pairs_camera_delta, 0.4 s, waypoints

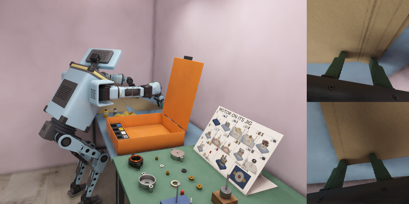R 70 44 2105, 21 89 41, -52 -26 81, 50. L -186 -59 2414, 34 83 44, -42 -28 86, 50. Base. Camera 642, 5 -96 -28

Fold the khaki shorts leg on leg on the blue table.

R: position x=+0 y=+5 z=+1 rotation rx=+0.0 ry=-0.5 rz=-0.1 grip=-6 | L: position x=+0 y=+5 z=+1 rotation rx=-0.7 ry=-0.1 rz=+0.2 grip=-6 | base forward=+0 left=+0 turn_left=+0.0
